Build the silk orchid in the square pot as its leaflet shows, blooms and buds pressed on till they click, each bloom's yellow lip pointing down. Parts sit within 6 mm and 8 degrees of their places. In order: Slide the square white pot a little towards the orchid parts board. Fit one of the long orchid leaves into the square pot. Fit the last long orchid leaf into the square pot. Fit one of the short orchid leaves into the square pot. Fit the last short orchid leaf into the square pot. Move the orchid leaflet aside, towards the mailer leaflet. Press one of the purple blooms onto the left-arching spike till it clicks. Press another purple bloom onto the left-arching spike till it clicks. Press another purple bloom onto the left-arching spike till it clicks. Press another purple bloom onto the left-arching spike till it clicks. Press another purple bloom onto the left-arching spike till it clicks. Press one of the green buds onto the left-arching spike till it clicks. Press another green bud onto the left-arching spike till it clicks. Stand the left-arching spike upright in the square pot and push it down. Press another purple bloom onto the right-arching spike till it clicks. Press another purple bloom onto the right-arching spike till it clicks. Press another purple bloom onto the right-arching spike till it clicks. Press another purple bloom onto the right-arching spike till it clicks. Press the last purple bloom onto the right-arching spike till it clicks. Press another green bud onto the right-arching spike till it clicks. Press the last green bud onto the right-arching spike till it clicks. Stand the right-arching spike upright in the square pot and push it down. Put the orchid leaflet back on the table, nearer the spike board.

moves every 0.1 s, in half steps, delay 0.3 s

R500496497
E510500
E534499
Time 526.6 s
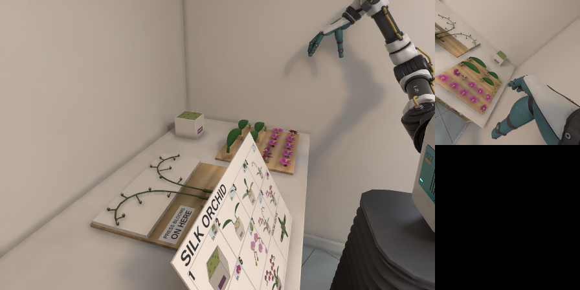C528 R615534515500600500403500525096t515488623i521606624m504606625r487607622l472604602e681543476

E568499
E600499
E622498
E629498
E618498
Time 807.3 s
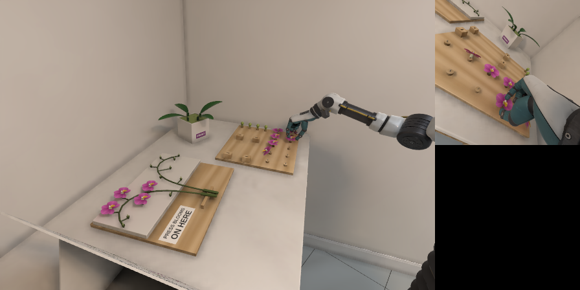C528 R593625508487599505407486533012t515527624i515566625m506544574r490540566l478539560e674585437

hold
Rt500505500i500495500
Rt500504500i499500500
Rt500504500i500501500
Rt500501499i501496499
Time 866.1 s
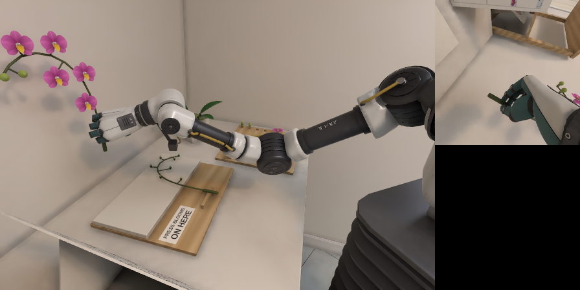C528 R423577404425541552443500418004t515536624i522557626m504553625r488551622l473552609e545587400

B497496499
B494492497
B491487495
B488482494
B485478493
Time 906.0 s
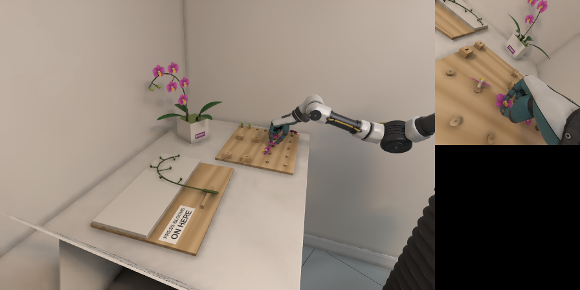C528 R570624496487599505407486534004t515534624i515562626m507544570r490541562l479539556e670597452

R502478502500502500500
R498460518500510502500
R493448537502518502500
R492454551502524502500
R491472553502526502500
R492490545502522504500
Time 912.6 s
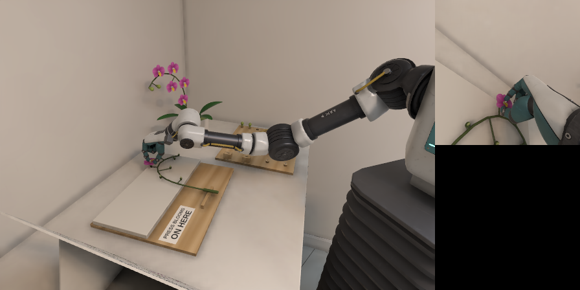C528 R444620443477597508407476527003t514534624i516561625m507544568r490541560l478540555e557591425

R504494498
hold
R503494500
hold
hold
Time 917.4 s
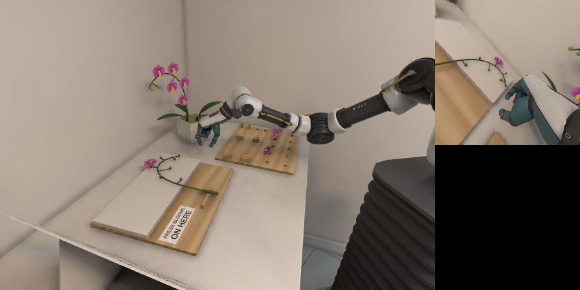C528 R506612472487599500401487505013t515527624i515566625m507543574r490540566l478539559e618592463

B450500442
B462500455
B474499469
B487499484
hold
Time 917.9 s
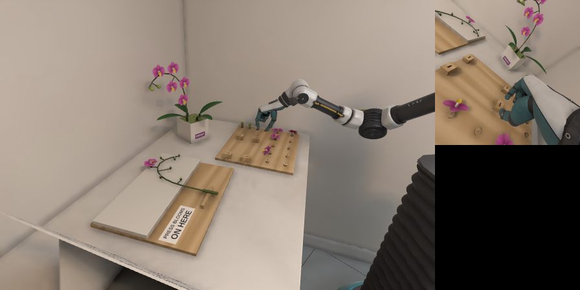C528 R566611508487599504405486528013t515527624i515566625m507543574r490540566l478539559e668592472

hold
hold
hold
hold
hold
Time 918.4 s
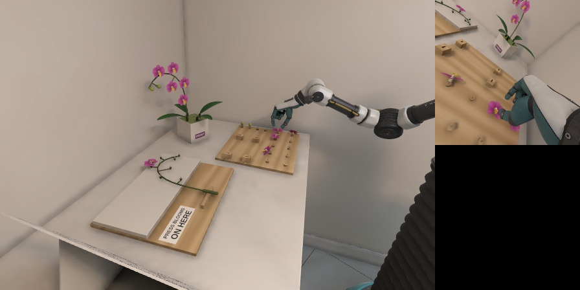C528 R575612513487599504406487532013t515527624i515566625m507543574r490540566l478539559e674592473

hold
hold
R502510498
R506524499
R508536499
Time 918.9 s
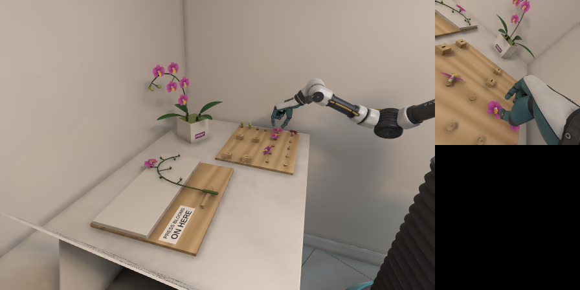C528 R576612513487599504406487532013t515527624i515566625m507543574r490540566l478539559e674592473

R506538501500502500500
R504536500502504500500
R502530498
R500524498502502498500
R500514498
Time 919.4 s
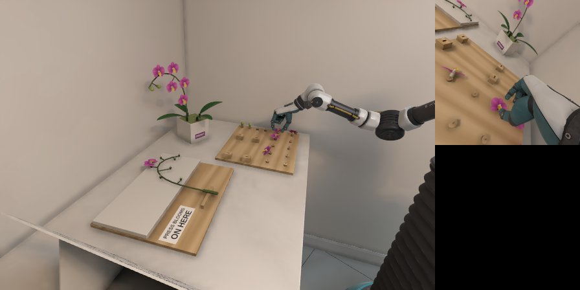C528 R576620514487599504407487533013t515527624i515566625m507543574r490540566l478539559e676594471

R500504498
R502500498
hold
hold
hold
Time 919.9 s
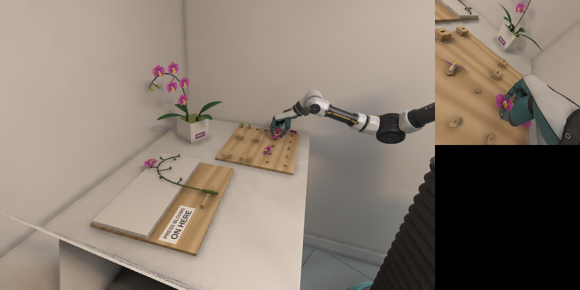C528 R576625514488599505407487534013t515527624i515566625m507543574r490540566l478539559e676596469

hold
Rt500505500i501495500
hold
Ri500495500
Rt500504500i500499500
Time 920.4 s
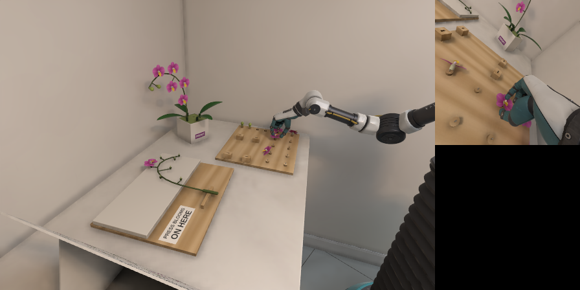C528 R576625514488599505407487534012t515527624i515566625m507543574r490540566l478539559e675596469

Rt500504500
Rt500502500
Rt500502499i501493498m500500499
Rm500500497r500500498l501501498
Rt500503499r500500497
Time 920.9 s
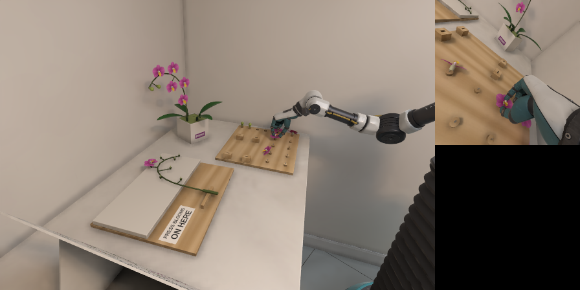C528 R576625514488599505407487534005t515533625i515564626m507543574r490540566l478539559e676596469

Rm500500497l501500497
Rt500504499m500500497r500500497l500500498
Rr500501498
Rm500500498l500501499
R502496498
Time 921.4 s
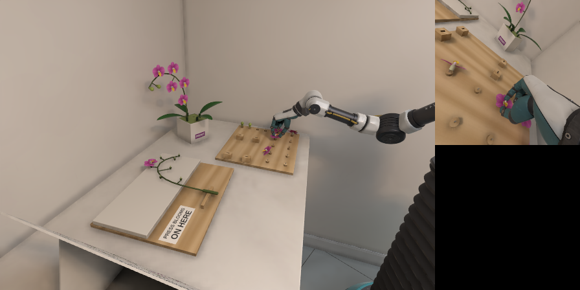C528 R576625514488599505407487534005t515533624i516562625m507543571r490540563l479539557e675596469

R502488498
R502476498
R502454498
R502438498
R500436496
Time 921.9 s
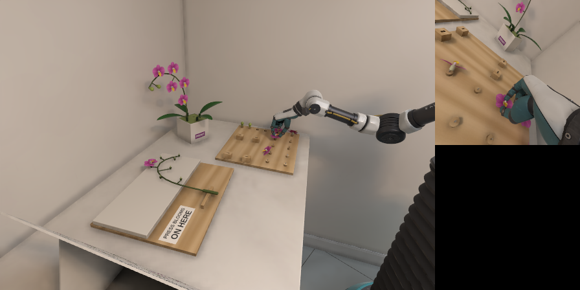C528 R576622514488599505407487534004t515533624i516561625m507544568r490541561l479540555e676595470

R500448498
R500468498
hold
hold
hold
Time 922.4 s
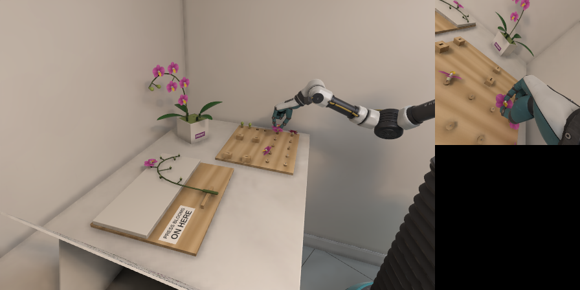C528 R576612514488599506407487534004t515533624i516561625m507544568r490541561l479540555e675592473

B502500502
B508499510
B516497521
B524496532
B532496541
B539495549
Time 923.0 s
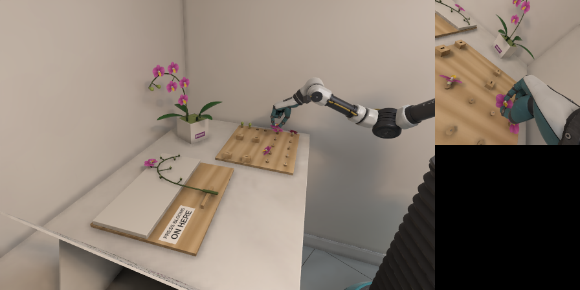C528 R570611511488599505406487531004t515533624i516561625m507544568r490541561l479540555e668592473

B544495556
Rt501504499r500500499 B547495561
B549495563
B550494564
B548495562
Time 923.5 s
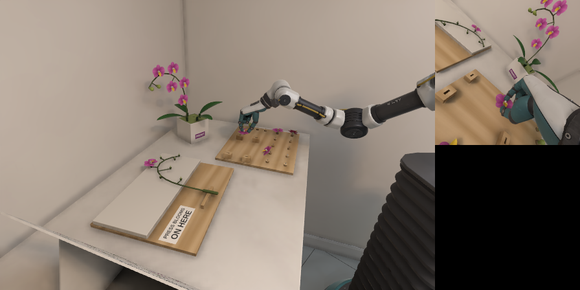C528 R525612490487599503402487514004t515533624i516561625m507544568r490541561l479540555e630592470

B545495558
B540495552
B534496544
B526497534
B518498524
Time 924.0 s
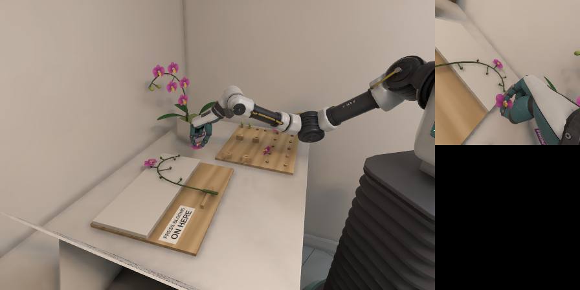C528 R479612455487599500401487492004t516533624i516561625m507544568r490541560l479540555e586592459

B510498513
hold
hold
R503496500
hold
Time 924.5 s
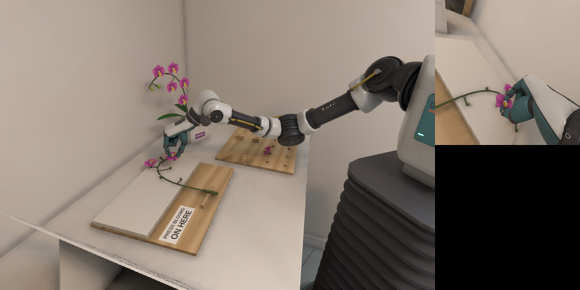C528 R465611440487599499402487485004t516533624i516561625m507544568r490541560l479540555e572592453

hold
hold
hold
hold
R495492511500508503500
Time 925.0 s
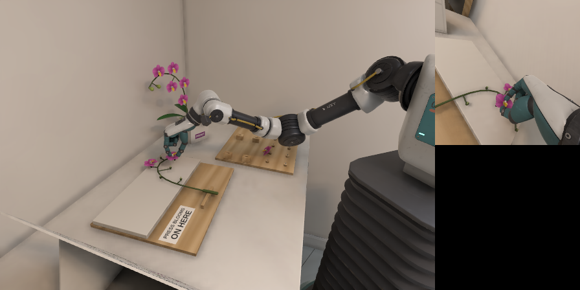C528 R466611441487599499402487485004t516533624i516561625m507544568r490541560l479540555e571592452

R484490523499518504500
R470492535497526508500
R464498543499532509500
R462502549499536509500
R462504549499536509500
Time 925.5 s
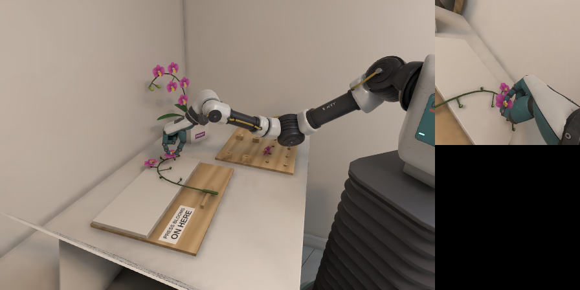C528 R461611446484599500401484497004t516533624i516561625m507544568r490541560l479540555e570591451

R466508544499532509500
R471514536500528510500
R478516526500522507500
R488518516499514504500
R496510509500508503500
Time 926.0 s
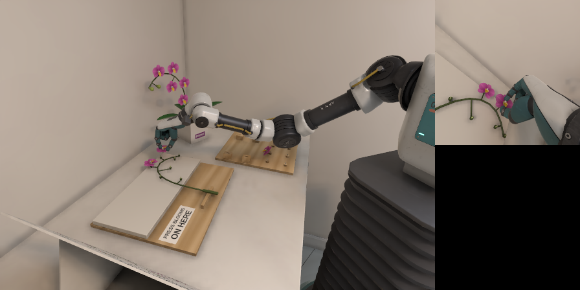C528 R452614457478597503406477524004t516533624i516561625m507544568r490541560l479540555e565590445

R500504503
hold
hold
hold
R503500500497498498500
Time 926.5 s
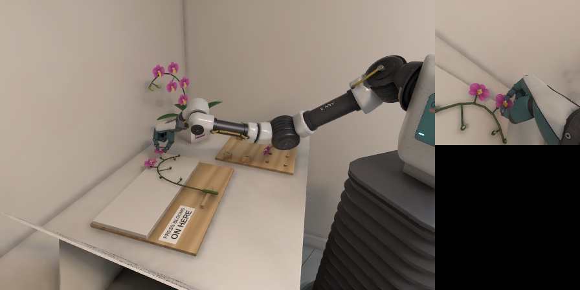C528 R450616459476597504407476529004t516533624i516561625m507544568r490541560l479540555e564590443

R502504501492496497500
R500506503
R502506501
R503506500
R504508498
R504510498
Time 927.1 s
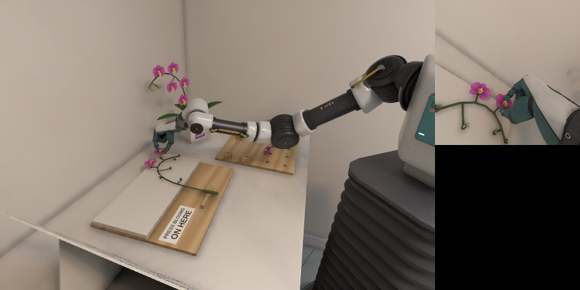C528 R450618459478598501406479528004t516533624i516561625m507544568r490541560l479540555e563589443

R504514498
R503512500
hold
R504510498500500497500
R504508498
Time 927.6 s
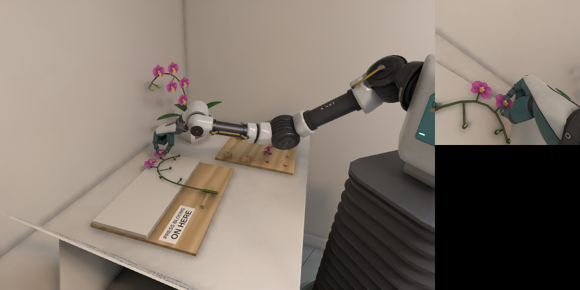C528 R450620459477597501407478528004t516533624i516562625m507544568r490541560l479540555e563590443

hold
R504510498
R504514498
R504518498
hold
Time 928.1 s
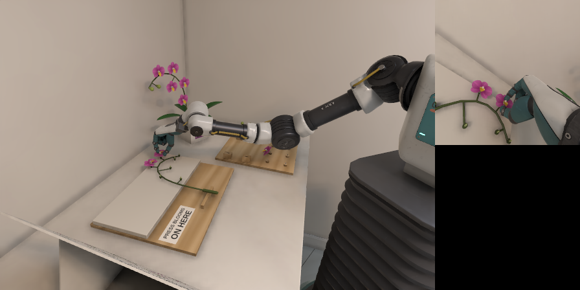C528 R450620459477597501406478528004t516533624i516562625m507544568r490541560l479540555e563590442

R504510498
R504498498
R504496498
R504496498
R504496498
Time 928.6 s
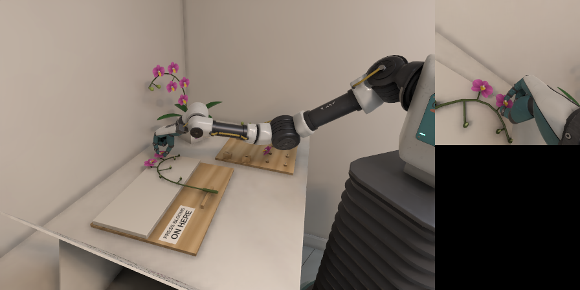C528 R450621459478597501406478528004t516533624i516562625m507544568r490541560l479540555e563590442

hold
hold
Rt500502500i500498500
Rt499500500i500499500
Rt500498500i500502500
Rt500496500i500504500
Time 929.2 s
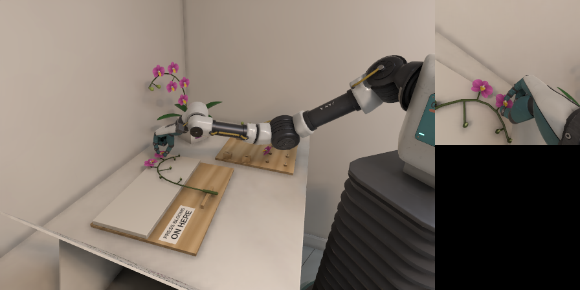C528 R450621459478598501406479528005t516533624i516562626m507544568r490541560l479540555e563590442

hold
hold
Ri500502500
hold
hold
hold
